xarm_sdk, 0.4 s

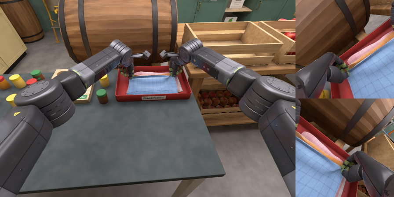R 730 -172 34, 0 3 -100, 100 7 0, 0, tips 15 42 122, 21 56 125, 4 56 125, -13 54 122, -28 55 110. L 728 51 34, 0 -2 -100, -100 2 0, 0, tips 16 -38 125, 23 -53 126, 4 -52 125, -13 -51 122, -28 -53 110. Base. Head -3 42. Camera 120 -5 511, 68 -4 -73, -5 -100 0
right.set_servo_cartesian([729.8, -171.5, 34.0, -179.8, -1.6, 93.7])
right.set_gripper_position(0)
right.move_thumb(15.1, 42.3, 122.5)
right.move_index(21.2, 56.2, 125.0)
right.move_middle(3.8, 56.2, 124.7)
right.move_ring(-12.7, 54.0, 121.8)
right.move_little(-27.9, 54.7, 109.6)
left.set_servo_cartesian([728.4, 50.9, 33.9, 179.9, -1.3, -91.3])
left.set_gripper_position(0)
left.move_thumb(16.5, -38.3, 124.5)
left.move_index(23.0, -52.9, 126.1)
left.move_middle(3.8, -51.9, 124.7)
left.move_ring(-12.7, -51.0, 121.6)
left.move_little(-28.5, -53.0, 109.7)
base.move(0.0, 0.0, 0.0)
head.move(-3.0, 42.1)

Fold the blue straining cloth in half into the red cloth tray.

right.set_servo_cartesian([730.0, -171.8, 33.9, -179.8, -1.6, 93.7])
right.set_gripper_position(200)
right.move_thumb(15.1, 27.7, 124.0)
right.move_index(21.1, 65.8, 125.5)
right.move_middle(3.8, 65.4, 125.2)
right.move_ring(-12.6, 65.1, 121.3)
right.move_little(-27.8, 67.3, 109.5)
left.set_servo_cartesian([728.6, 51.2, 33.6, 179.9, -1.2, -91.4])
left.set_gripper_position(203)
left.move_thumb(14.5, -27.8, 123.9)
left.move_index(21.1, -66.4, 125.6)
left.move_middle(3.8, -65.7, 124.8)
left.move_ring(-12.5, -64.9, 121.7)
left.move_little(-28.3, -66.6, 109.6)
base.move(0.0, -0.1, 0.0)
